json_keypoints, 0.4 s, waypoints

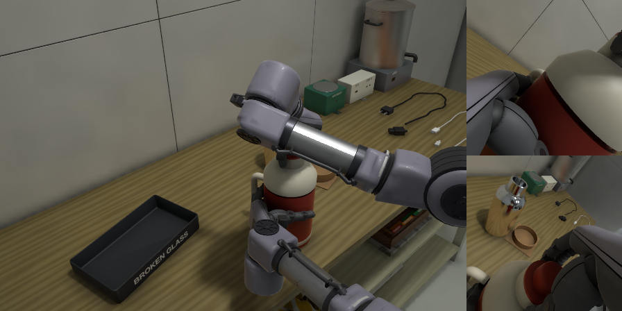R 669 -171 1013, 0 0 -100, 9 -100 0, 52, tips 15 14 125, 24 81 125, 5 81 125, -11 40 63, -27 37 57. L 669 -168 885, -10 -98 -18, -99 10 -1, 96, tips 15 17 121, 26 -108 121, 5 -107 124, -16 -108 121, -40 -101 103. Base. Camera 295 433 1484, 55 -62 -56, -76 -64 -4
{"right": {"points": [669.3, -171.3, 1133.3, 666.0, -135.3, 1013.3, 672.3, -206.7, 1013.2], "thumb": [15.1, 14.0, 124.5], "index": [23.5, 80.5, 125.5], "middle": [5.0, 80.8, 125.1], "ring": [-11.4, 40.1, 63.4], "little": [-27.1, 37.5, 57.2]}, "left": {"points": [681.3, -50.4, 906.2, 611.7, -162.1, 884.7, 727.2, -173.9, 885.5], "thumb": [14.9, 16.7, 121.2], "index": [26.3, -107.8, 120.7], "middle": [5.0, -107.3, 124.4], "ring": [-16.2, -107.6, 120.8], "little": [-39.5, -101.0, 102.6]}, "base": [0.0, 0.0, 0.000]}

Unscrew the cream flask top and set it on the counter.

{"right": {"points": [668.9, -171.6, 1133.5, 646.7, -153.2, 1013.6, 690.3, -189.3, 1013.4], "thumb": [19.1, 58.7, 109.6], "index": [21.5, 55.5, 120.5], "middle": [5.0, 55.8, 118.2], "ring": [-11.4, 40.7, 58.4], "little": [-27.1, 37.5, 54.7]}, "left": {"points": [680.3, -50.3, 906.0, 611.9, -162.2, 884.3, 726.0, -173.3, 884.3], "thumb": [15.5, -10.2, 127.1], "index": [34.2, -94.8, 123.8], "middle": [6.0, -92.4, 125.5], "ring": [-20.2, -98.5, 122.9], "little": [-49.4, -97.7, 103.0]}, "base": [0.4, -0.3, 0.000]}
